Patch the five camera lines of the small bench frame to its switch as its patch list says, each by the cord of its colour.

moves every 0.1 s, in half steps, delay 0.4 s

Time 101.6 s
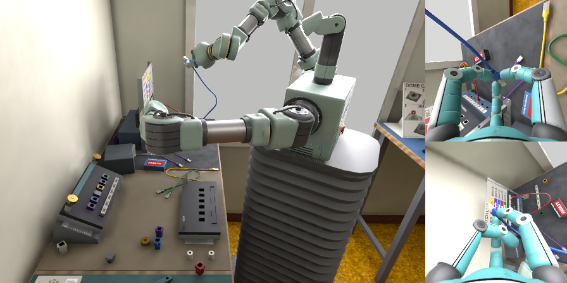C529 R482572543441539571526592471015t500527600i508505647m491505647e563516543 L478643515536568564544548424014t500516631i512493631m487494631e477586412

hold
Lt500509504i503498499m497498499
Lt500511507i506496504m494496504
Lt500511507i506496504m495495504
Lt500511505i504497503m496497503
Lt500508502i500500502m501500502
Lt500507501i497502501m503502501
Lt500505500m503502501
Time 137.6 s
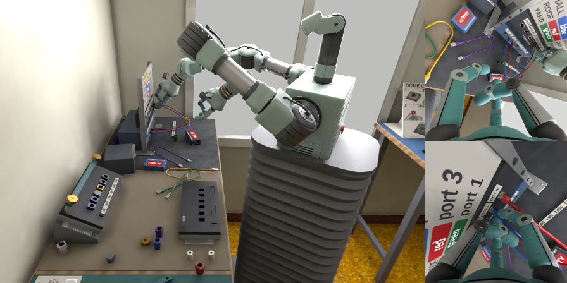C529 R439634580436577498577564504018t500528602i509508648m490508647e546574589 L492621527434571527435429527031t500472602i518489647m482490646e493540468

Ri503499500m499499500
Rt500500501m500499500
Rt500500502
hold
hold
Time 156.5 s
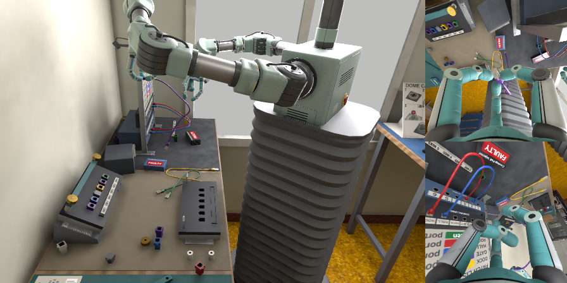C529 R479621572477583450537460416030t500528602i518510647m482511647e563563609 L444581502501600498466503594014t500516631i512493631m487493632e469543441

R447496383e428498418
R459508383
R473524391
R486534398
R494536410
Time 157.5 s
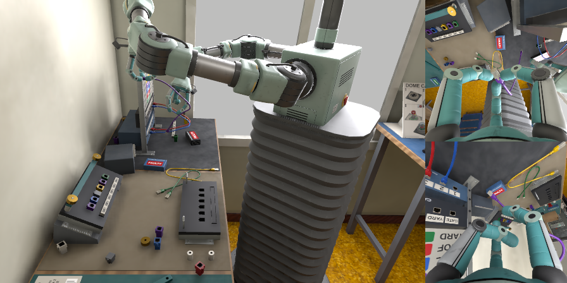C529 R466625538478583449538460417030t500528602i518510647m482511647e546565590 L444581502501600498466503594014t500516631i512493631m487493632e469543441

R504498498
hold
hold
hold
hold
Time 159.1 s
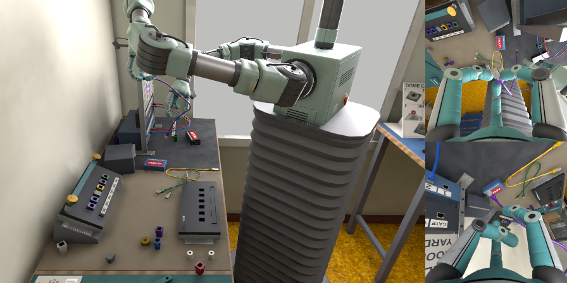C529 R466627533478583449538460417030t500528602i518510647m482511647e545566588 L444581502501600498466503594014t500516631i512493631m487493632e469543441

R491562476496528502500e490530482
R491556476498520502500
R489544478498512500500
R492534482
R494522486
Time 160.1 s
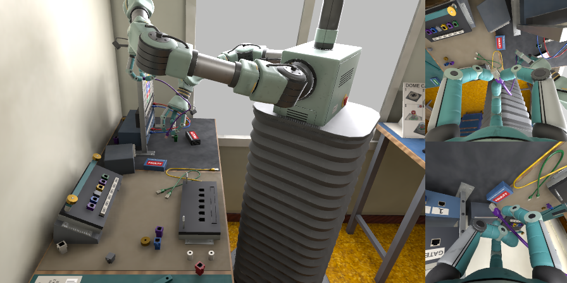C529 R462643527468582453522458412030t500528602i518510647m482511647e542573583 L444581502501600498466503594014t500516631i512493631m487493632e469543441

R506494500498500500500
hold
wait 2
Ri493496501m508495500
Ri492495500
Ri491494499m509495499
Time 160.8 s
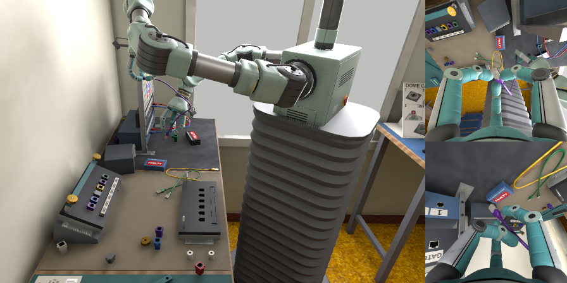C529 R462643527468582453522458412030t500528602i518510647m482511647e542573583 L444581502501600498466503594014t500516631i512493631m487493632e469543441

Ri490494497m510494497
Ri492496497m508495497
Ri487494494m512494495
Ri484495491m514495493
Ri483496491m516496492
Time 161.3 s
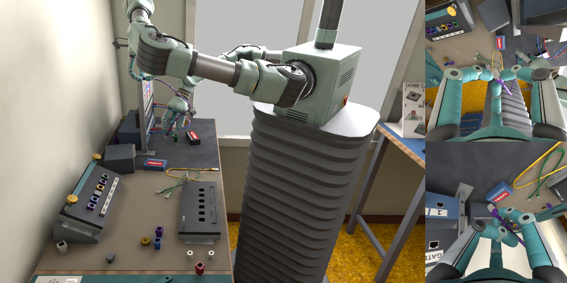C529 R462643527468582452522457412018t500528602i510506647m489506647e542573583 L444581502501600498466503594014t500516631i512493631m487493632e469543441

Rt500500498i482499490m518498490
Ri480501490m520501490
Rt500500498i480502490m521502490
hold
hold
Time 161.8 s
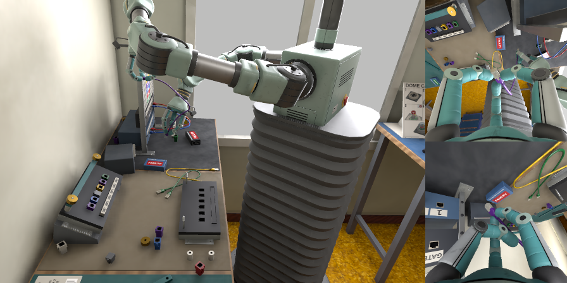C529 R462643527468582452522457412014t500528602i508501646m491502646e542573583 L444581502501600498466503594014t500516631i512493631m487493632e469543441

hold
R504482506506498502500 L508504500504494500500
R504468514514496506500 L510512498508490500500
R503444524526494509500 L514526496514482500500
R501426532536492513500 L518536494518476502500
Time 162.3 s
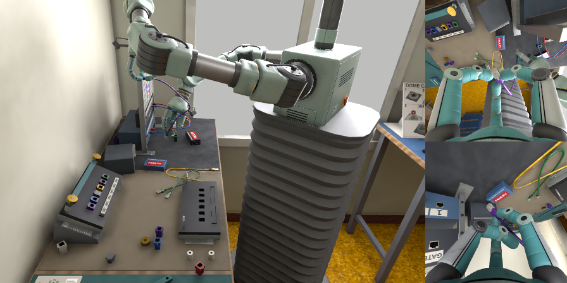C529 R462643527468582452522457412015t500528600i508504646m491505647e542573583 L444581502501600498466503594014t500516631i512493631m487493632e469543441

R501412536544492515500e496388488 L520544494522470501500
R501406540548492515500e498380480 L522548493524468501500
R501404540550492515500 L522550495526466499500
R501404540550490515500 L524552497526466499500
R501404538550490517500 L524552501528466499500
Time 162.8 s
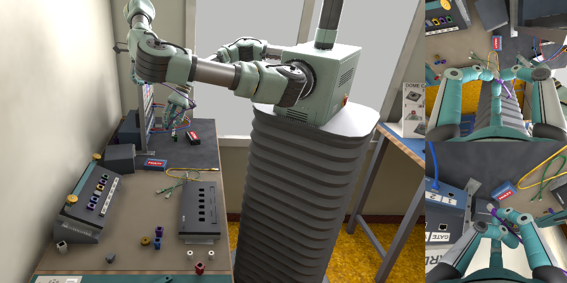C529 R461635531466586462526470408015t500528600i508504646m492505647e542566584 L446586502501600505458496591014t500516631i512493631m487493632e469547437

R501402536550490517500 L524552503526466499500
R501402534550492517500 L522552505526466501500
R501402530550492517500e511410450 L522552507526466501500
R503404528550492515500e513416446 L522554509526466501500
R503404524550490515500e515422444 L522552511528466499500
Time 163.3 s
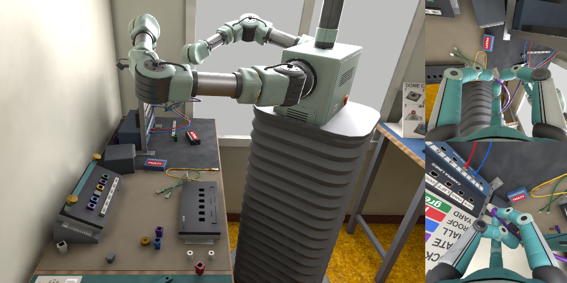C529 R460618539458590489533505406015t500528600i508504647m492505647e543542580 L449596502498598521439482577014t500516631i513493631m487493632e470557425

R503406522550490515500e515434450 L522552515528466499500
R500406518550490517500e513450460 L522552519526466499500
R500406514550490517500e511456462 L523552523526466501500
R500406510550492517500e511460458 L523554527526466501500
R502406506550492517500e509468462 L523554533526466501500
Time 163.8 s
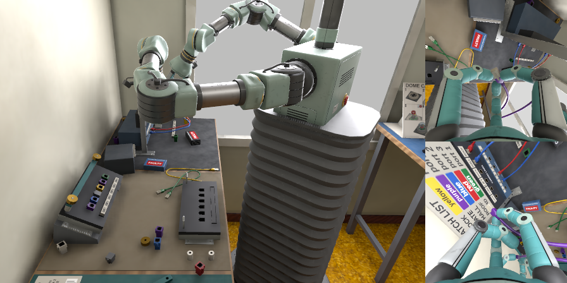C529 R460599545448584516537538415015t500528600i508504647m492505647e546524571 L453607504491593536423470557014t500516631i513493631m487493632e473565416

R502406502550492517500e509470462 L523552537526466501500
R502406500550490517500e509472462 L523552539526466499500
R502406500550490517500e507476466 L523552541526466499500
R502408500548490517500e505482474 L523550539526468499500
R504416498546492515500e505486476 L521546538524470501500
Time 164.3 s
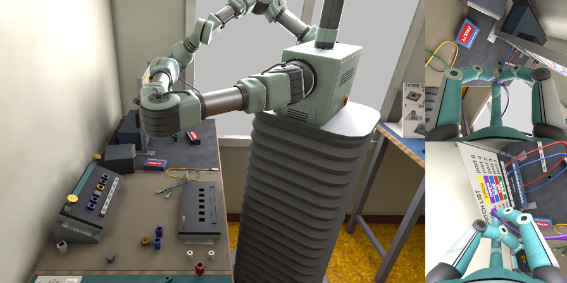C529 R459582548438569538536568436015t500528600i508504646m492505647e549514563 L456617509480585549413462532015t500516631i513493631m487493632e476572411

R504428500538494513500e503486476 L517536530520476502500
R504444500530496509500 L515526524514482502500
R504464500
R504480500510498504500
L504500504502498500500
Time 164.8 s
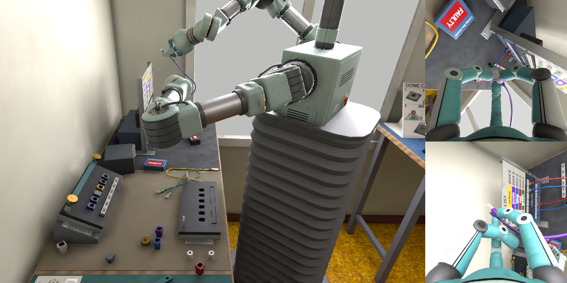C529 R458564548429547553530588463015t500528600i508504646m492505647e552508557 L459627517469576557409459506015t500516631i513493631m487493632e476581413

L504498502
hold
hold
R504496500 Lt500507502i504498500m497498499
Lt500511506i504497501m496498500
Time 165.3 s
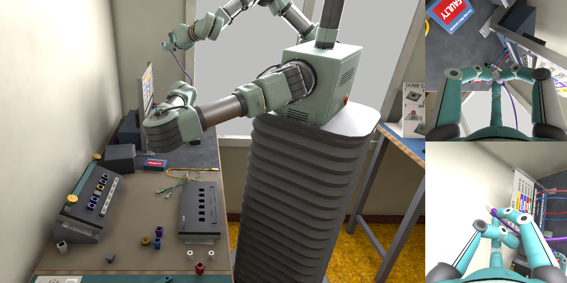C529 R458558548427538556528592474015t500528600i508504646m492505647e553506554 L460630519465573558409459498015t500516631i513493632m487493632e477586415

Lt500511507i506496504m494496504
Lt500512506i504497503m496497503
Lt500509503i500500502m501500502
Lt500507501i497501501m503502501
Lt500506500i497502501
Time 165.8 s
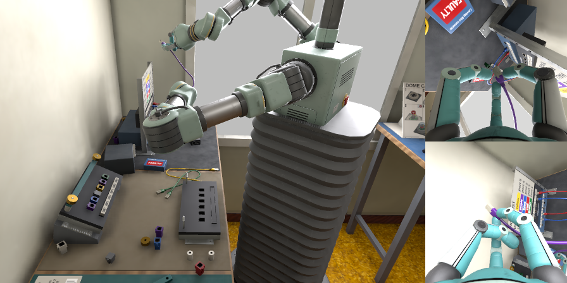C529 R458558548427538556528592474015t500528600i508504646m492505647e553506554 L460630519465573558409459498024t500524635i516492632m485492631e477586415

Lt500505499m502501501
Lt500505499i499501502m501500502
Li500500502
Lt500501499m500500502
Li501499502m499500502
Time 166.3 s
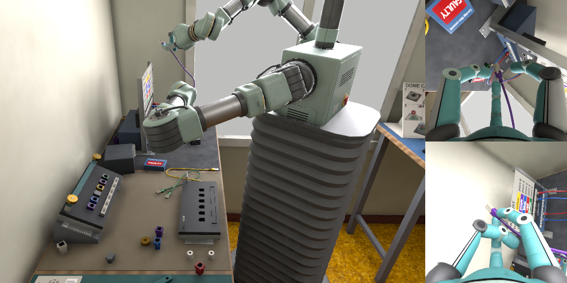C529 R458558548427538556528592474015t500528600i508504646m492505647e553506554 L460630519465573558409459498033t500537639i516491635m485491635e477586415

Li501499502m499499502
Li501499502m498499502
Lt500500499i502499502m498499502
Li502499502m498499502
L502498500i502499502m498499502
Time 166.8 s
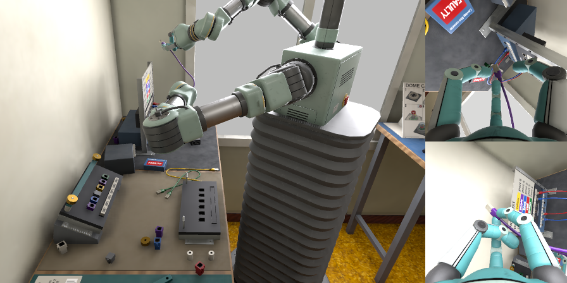C529 R458558548427538556528592474015t500528600i508504646m492505647e553506554 L460630519465573558409459498035t500540638i516491638m484491638e477586415

Lt500500501i502499502m498499502
Lt500501502i502499502m498499502
Lt500502503i502499502m498499502
Lt500504504i502499502m498499502
L504498502t500504504i502499502m498499502
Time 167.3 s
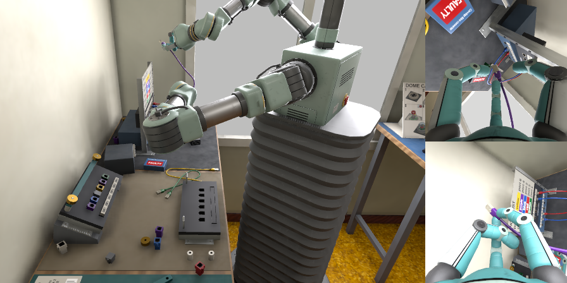C529 R458558548427538556528592474015t500528600i508504646m492505647e553506554 L460630519465573558409459498039t500540637i519489641m482490641e477586415

Lt500504503i502499502m498499502
Lt500505503i502499502m498499502
Lt500505503i502499502m498499502
Lt500506502
L506490494t500506502m498499501
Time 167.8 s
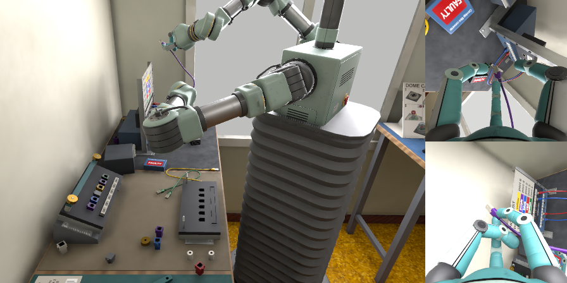C529 R458558548427538556528592474015t500528600i508504646m492505647e553506554 L460630519465573558409459498047t500544643i522487644m479488644e477586415

L512478486m499499501
L517464476502494498500
L523454471504486492500
L523456475508476484500
L520464486511470478500
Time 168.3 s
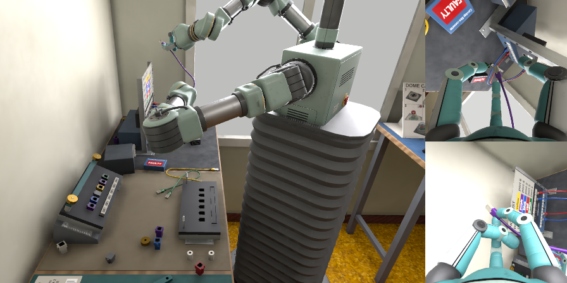C529 R458558548427538556528592474015t500528600i508504646m492505647e553506554 L460630519465573558409459498057t500553646i524486647m476486646e477586415

L514476496513464474500
L512484502515462474500
L510486504515462474500
L510486506515462474500
L510486504515462474500
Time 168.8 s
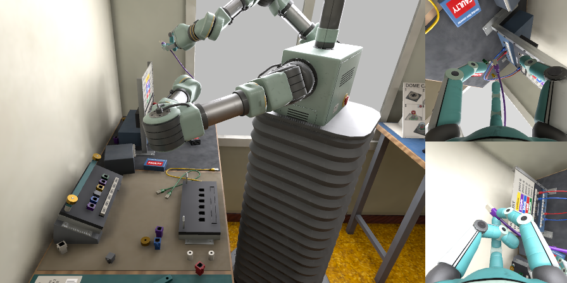C529 R458558548426538556528592474015t500528600i508504646m492505647e553506554 L463623514464574557407466485058t500554647i524486647m475486647e477582411

L510486506515462472500
L510486506515460474500
L508488506515460472500
L508490508515460474500
L506490508515462474500
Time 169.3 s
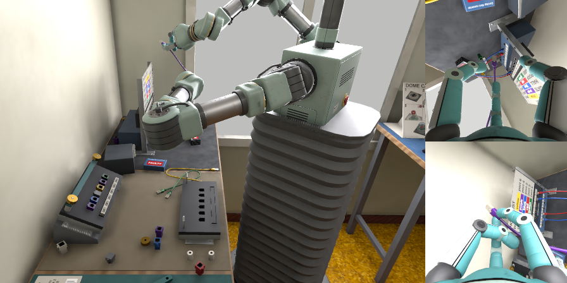C529 R458558548427538556528592474015t500528600i508504646m492505647e553506554 L464621515463574556410486459058t500554647i524486647m475486647e477582413

L508492508515462474500
L506492508515462472500
L506494510515460472500
L506496510517460472500
L506496512517460474500
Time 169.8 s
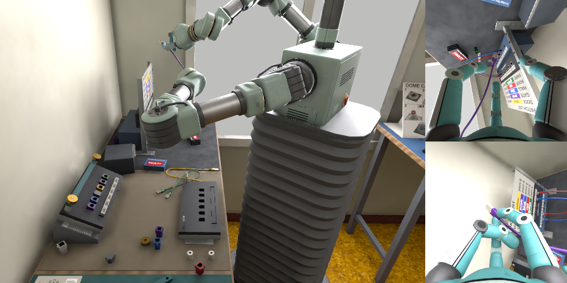C529 R458558548427538556528592474015t500528600i508504646m492505647e553506554 L465620516463576554423507437058t500554647i524486647m475486647e475583416

L504496510515462474500
L504494510515462474500
L504494510515462474500
L506494510513464476500
L506496508511470478500
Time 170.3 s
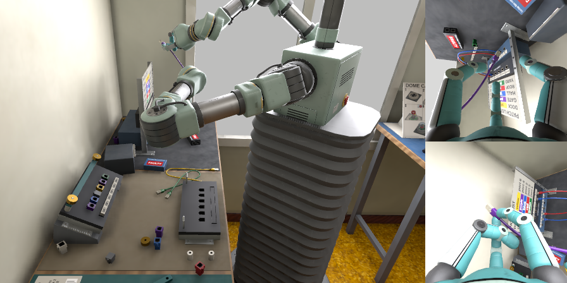C529 R458558548427538556528592474015t500528600i508504646m492505647e553506554 L466619518463577552445527421058t500554647i524486647m475486647e474584419

L504496506508478484500
hold
hold
L504496502502498500500
hold
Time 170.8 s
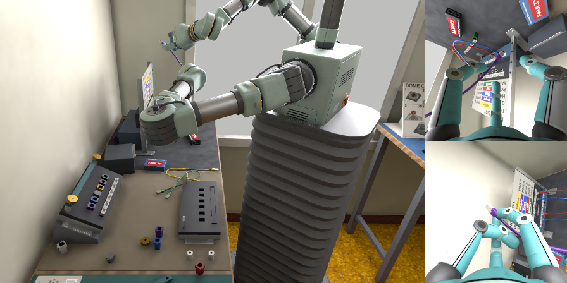C529 R458558548427538556528592474015t500528600i508504646m492505647e553506554 L466619519464578551470542414058t500554647i524486647m475486647e473584422

hold
hold
Lt500489500
Lt500496503
Lt500491501
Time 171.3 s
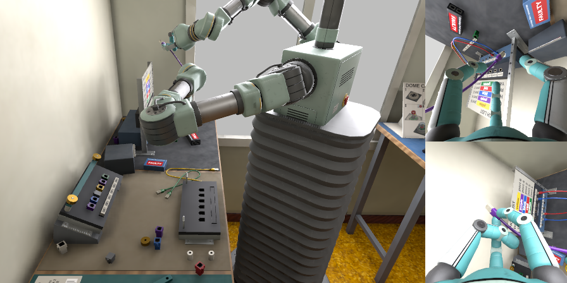C529 R458558548427538556528592474015t500528600i508504646m492505647e553506554 L466619520464578551475545414058t500554647i524486647m475486647e473584423

Lt500485498
Lt500485498
Lt500486497
Lt500486496
Lt500486495
Lt500487494
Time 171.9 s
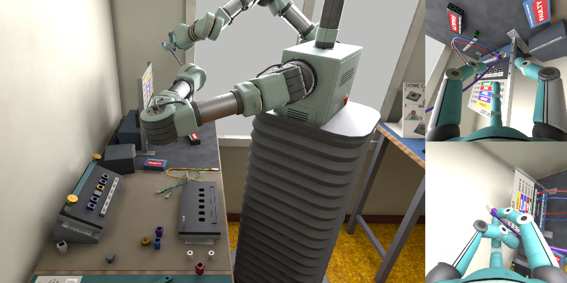C529 R458558548427538556528592474015t500528600i508504646m492505647e553506554 L466619520464578551475545414050t500543648i524486647m475486647e473584423

Lt500487494
Lt500489494
Lt500490495
Lt500491496
Lt500492497
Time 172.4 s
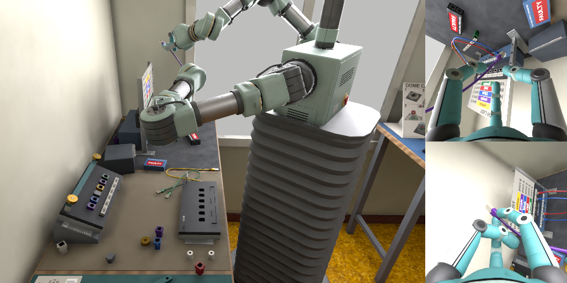C529 R458558548427538556528592474015t500528600i508504646m492505647e553506554 L466619520464578551475545414035t500520641i524486647m475486647e473584423

L502500500t500484491
L498510502t500484490
L494522504502500500500t500485489
L488536508t500486489
L484544510504500498500t500487484
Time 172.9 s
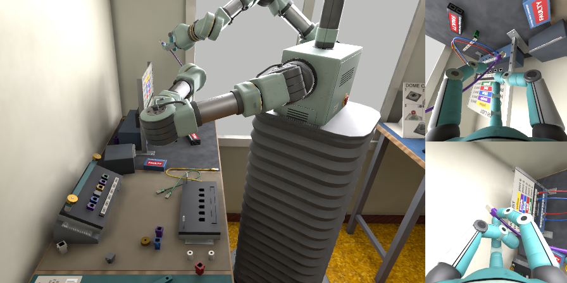C529 R458558548427538556528592474015t500528600i508504646m492505647e553506554 L466619520464578551475545414024t500504634i524486647m475486647e473584423

L484544514t500488483
L486538516t500493489
L488530516t500497492
L492524516t500499495
L496516510t500499496
